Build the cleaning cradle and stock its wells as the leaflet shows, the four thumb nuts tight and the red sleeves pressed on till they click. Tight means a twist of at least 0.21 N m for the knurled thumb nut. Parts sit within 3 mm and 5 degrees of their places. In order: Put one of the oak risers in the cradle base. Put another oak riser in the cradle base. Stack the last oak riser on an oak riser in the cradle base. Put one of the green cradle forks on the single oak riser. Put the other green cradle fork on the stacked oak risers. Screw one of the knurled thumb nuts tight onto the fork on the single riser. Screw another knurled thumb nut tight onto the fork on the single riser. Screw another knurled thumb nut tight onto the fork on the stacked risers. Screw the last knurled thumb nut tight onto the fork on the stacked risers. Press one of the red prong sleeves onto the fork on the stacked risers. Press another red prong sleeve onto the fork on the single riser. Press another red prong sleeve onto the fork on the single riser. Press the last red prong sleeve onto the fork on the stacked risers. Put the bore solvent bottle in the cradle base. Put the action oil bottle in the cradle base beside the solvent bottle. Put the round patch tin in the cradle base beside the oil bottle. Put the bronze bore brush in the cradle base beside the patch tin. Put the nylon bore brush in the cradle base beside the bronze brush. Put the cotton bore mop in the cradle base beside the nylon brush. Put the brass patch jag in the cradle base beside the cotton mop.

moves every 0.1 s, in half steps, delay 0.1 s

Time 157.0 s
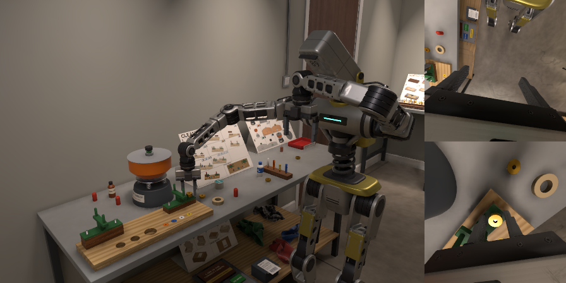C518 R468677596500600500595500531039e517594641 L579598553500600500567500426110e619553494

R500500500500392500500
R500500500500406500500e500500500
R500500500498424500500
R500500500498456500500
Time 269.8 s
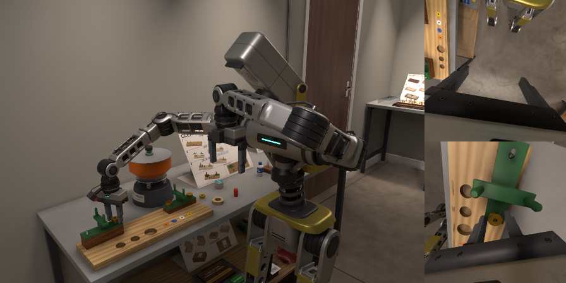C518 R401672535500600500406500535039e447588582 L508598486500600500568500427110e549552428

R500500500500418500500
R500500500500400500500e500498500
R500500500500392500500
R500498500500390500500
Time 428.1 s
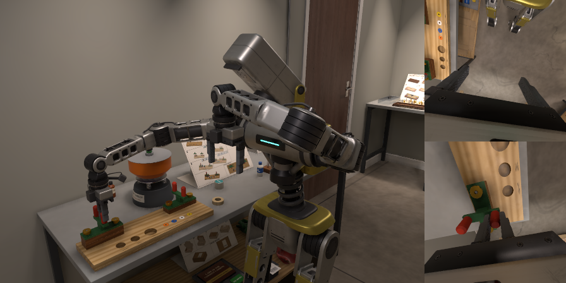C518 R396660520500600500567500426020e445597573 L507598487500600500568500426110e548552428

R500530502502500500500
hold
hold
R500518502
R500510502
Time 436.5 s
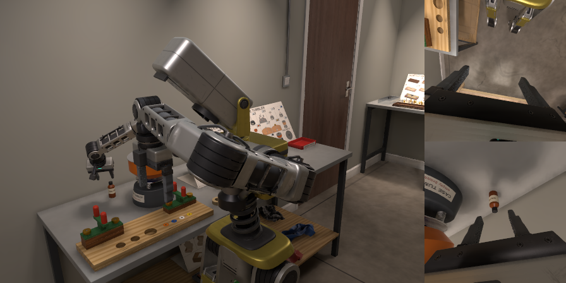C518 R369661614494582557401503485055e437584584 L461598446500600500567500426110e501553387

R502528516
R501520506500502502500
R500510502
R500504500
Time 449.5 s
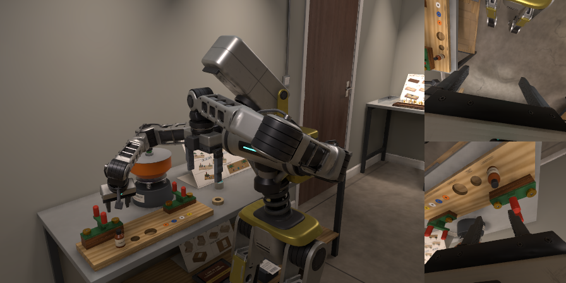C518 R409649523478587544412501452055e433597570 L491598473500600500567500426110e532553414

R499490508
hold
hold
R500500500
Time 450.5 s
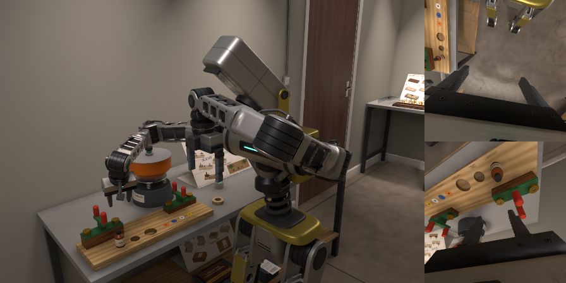C518 R411647526479589541413502451055e436595575 L493598474500600500567500426110e533553415

B470500500
B465500500
B461500500
B456500500
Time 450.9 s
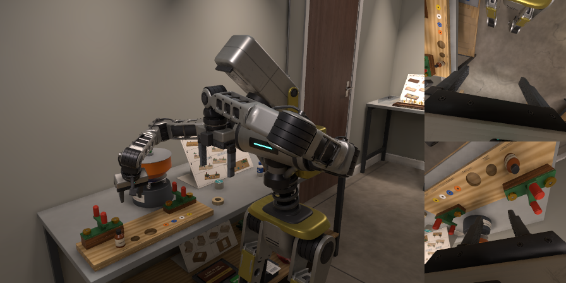C518 R420646535479589541413502452055e445595583 L502598482500600500567500426110e543553423

B451500500
B446500500
B442500500
B439500500
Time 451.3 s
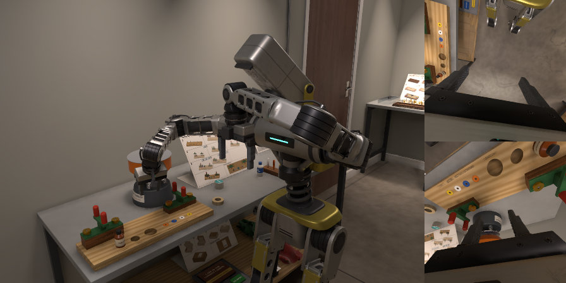C518 R436647549479589541413502452055e461595597 L518598497500600500567500426110e558553438

B436500500
B433500500
B431500500
B429500500
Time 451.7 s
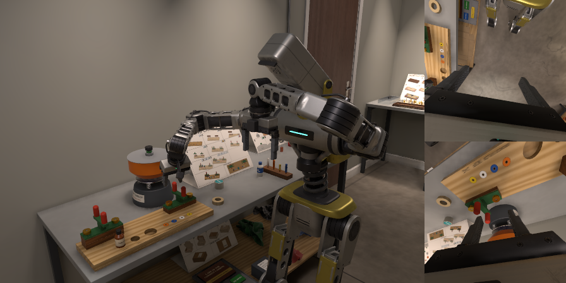C518 R457647568479589541413502451055e481595616 L539598515500600500567500426110e579553456

B428500500
B427500501
B427500501
B428500500
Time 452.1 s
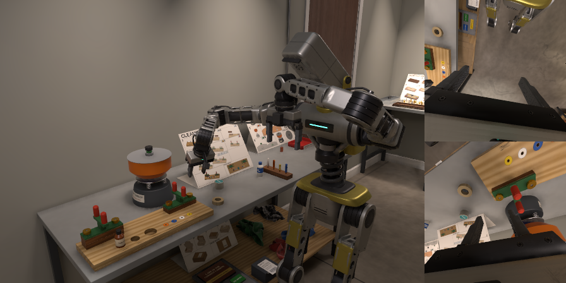C518 R481646589479589541413502451055e505595637 L562598537500600500567500426110e603553478

B429500500
B429500500
B431500500
B433500500
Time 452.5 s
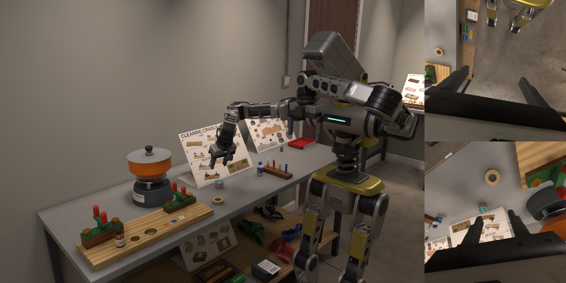C518 R504646610479589541413502451055e528595658 L586598558500600500567500426110e626553499

B436500500
B439500500
B443500500
B447500500
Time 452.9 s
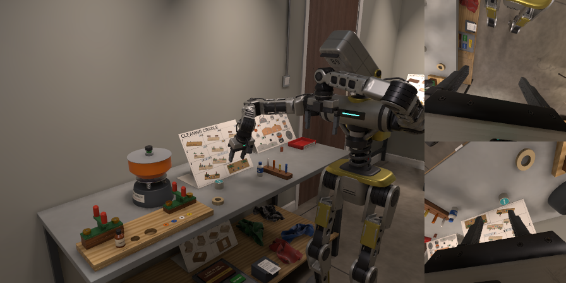C518 R528646631479589541413502451055e554595682 L609598579500600500567500426110e652553522

B451500500
B455500500
B460500500
B466500500
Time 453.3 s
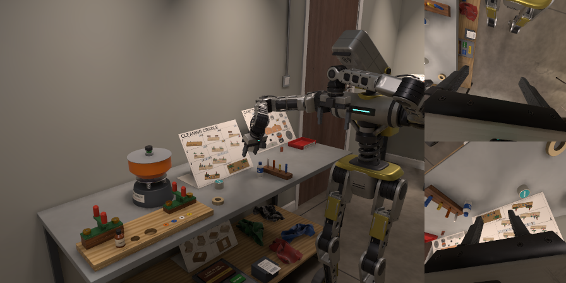C518 R541646644479589541413502451055e566595692 L623598592500600500567500426110e664553532

B471500500
B477500500
B483500500
B489500500
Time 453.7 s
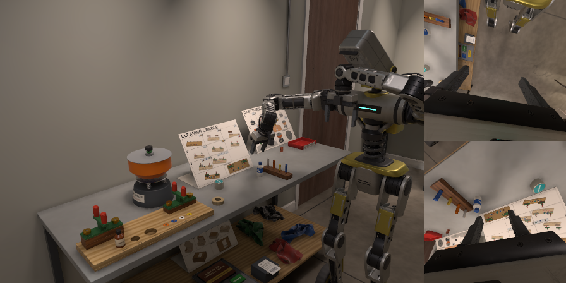C518 R551646652479589541413502451055e576595701 L633598601500600500567500426110e674553541

B494500500
hold
hold
R502508512495498497500
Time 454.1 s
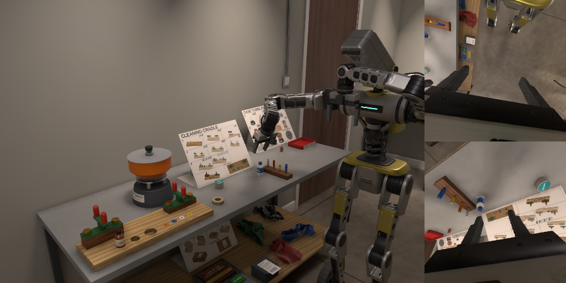C518 R554646655479589541413502451055e578595703 L636598603500600500567500426110e676553543

R506518527489496491500
R511530547480496489500
R513538561474494486500
R513540567471492484500
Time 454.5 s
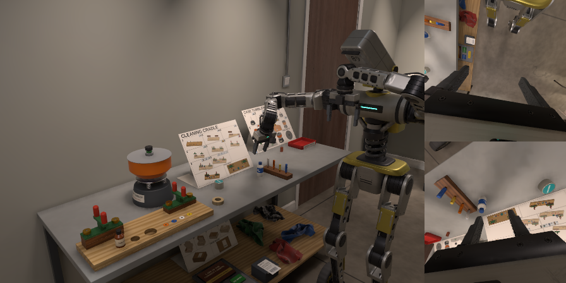C518 R555650660483593533414502449055e582594712 L635598602500600500567500426110e676553543

R515540567469492482500
R515540563471492484500
R512538555476494487500
R508536541481494491500
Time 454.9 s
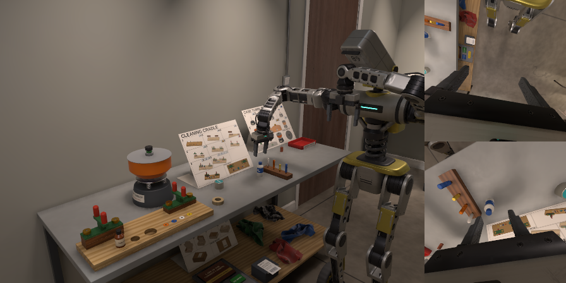C518 R558659675494599512417502444055e595586729 L635598603500600500567500426110e676553543

R506536531485496492500
R504532518
R501522508498500498500
R500512500
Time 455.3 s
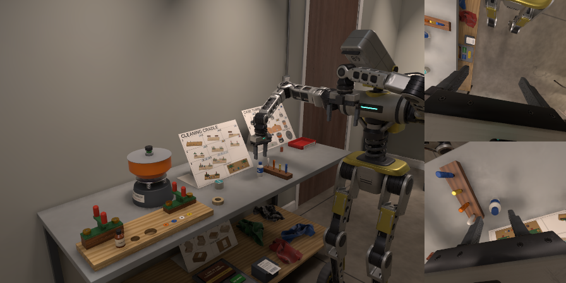C518 R559667682500600500419500441055e600583733 L635598603500600500567500426110e676553543

hold
hold
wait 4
R502500502
hold
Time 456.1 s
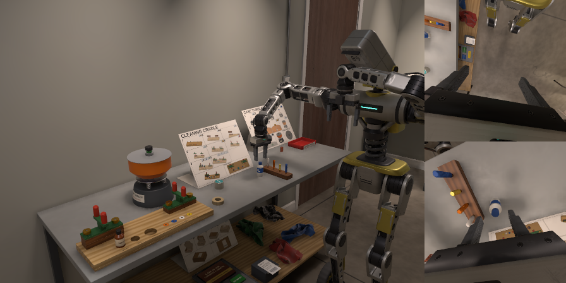C518 R559668682500600500419500441055e600583733 L635598603500600500567500426110e676553543

R500500500
hold
R500502500
R500518500
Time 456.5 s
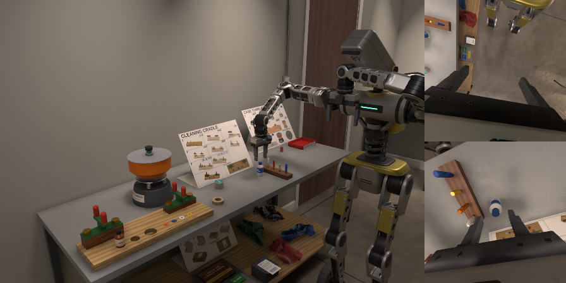C518 R559668682500600500419500441055e600583733 L635598603500600500567500426110e676553543

R500538500
R498552498
R498556498
R500550500
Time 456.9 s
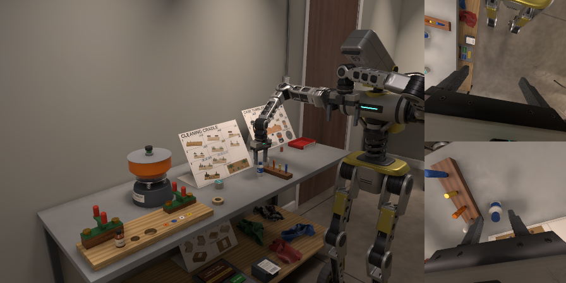C518 R559676682500600500419500441055e598585731 L635598603500600500567500426110e676553543

R500538500
R500526500
R500518500
hold
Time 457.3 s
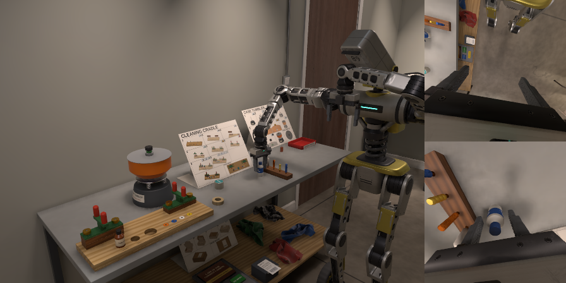C518 R559684682500600500419500441055e595588729 L635598603500600500567500426110e676553543

hold
hold
R500500500500500500460
R500500500500500500460
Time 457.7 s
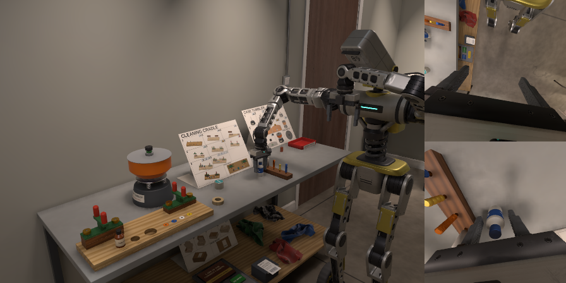C518 R559686682500600500419500441054e595588728 L635598603500600500567500426110e676553543

R500500500500500500460
R500500500500500500490
R500500500500500500490
R500500500500500500490
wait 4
R500480500
R497458496500498500500
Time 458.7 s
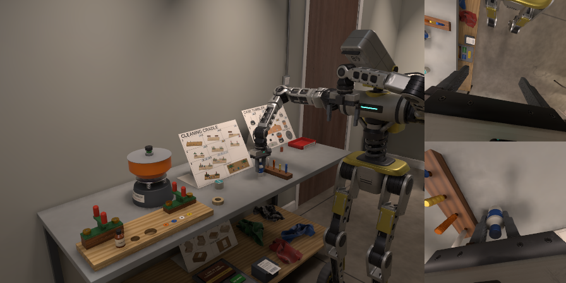C518 R559686682500600500419500441033e595588728 L635598603500600500567500426110e676553543

R489436477500492500500
R478426459500488498500
R469428440500482498500
R462436429500478500500
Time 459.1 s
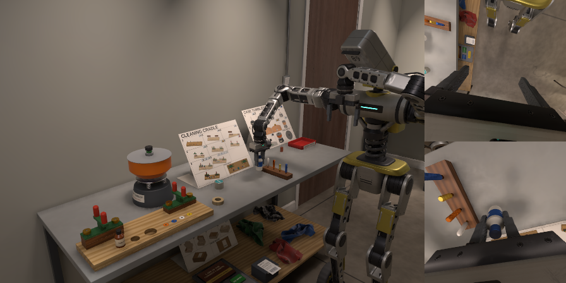C518 R557673677500600500422500437033e595587729 L635598603500600500567500426110e676553543

R459442421500476500500
R456444419500476500500
R456446417500476502500e453514438
R458448419500476502500
